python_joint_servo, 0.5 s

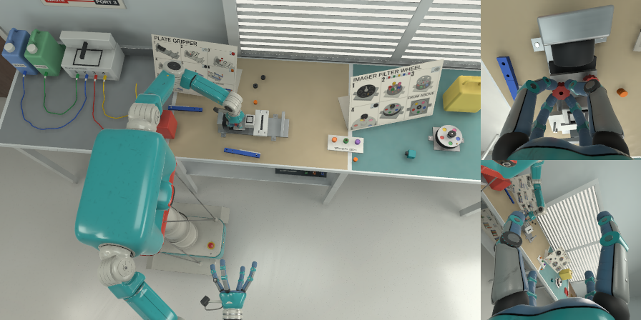R joints 40 42 9 97 128 -89 28, 420 -233 532, -10 99 -7, 92 12 36, 126, tips 0 -73 123, 72 0 123, 0 72 123, -72 0 123. L joints 1 63 -17 108 -121 85 152, 323 463 82, 0 1 -100, -61 79 1, 20, tips 0 17 123, 17 0 123, 0 -17 124, -17 0 122. Torso joints 618. Base. Camera 528 -316 1814, -9 32 -94, 99 10 -6
right.servo_j([0.704, 0.732, 0.156, 1.690, 2.241, -1.552, 0.491])
right.gripper.move(0.126)
right.move_thumb(0.000, -0.073, 0.123)
right.move_index(0.072, 0.000, 0.123)
right.move_middle(0.000, 0.072, 0.123)
right.move_ring(-0.072, 0.000, 0.123)
left.servo_j([0.015, 1.099, -0.295, 1.893, -2.116, 1.484, 2.656])
left.gripper.move(0.020)
left.move_thumb(0.000, 0.017, 0.123)
left.move_index(0.017, 0.000, 0.123)
left.move_middle(0.000, -0.017, 0.124)
left.move_ring(-0.017, 0.000, 0.122)
torso.move(0.618)
base.move(0.000, 0.000, 0.000)

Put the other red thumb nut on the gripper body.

left.servo_j([0.026, 1.084, -0.309, 1.882, -2.130, 1.482, 2.658])
left.gripper.move(0.005)
left.move_thumb(0.000, 0.005, 0.117)
left.move_index(-0.001, 0.002, 0.114)
left.move_middle(0.002, 0.001, 0.114)
left.move_ring(-0.002, 0.002, 0.115)
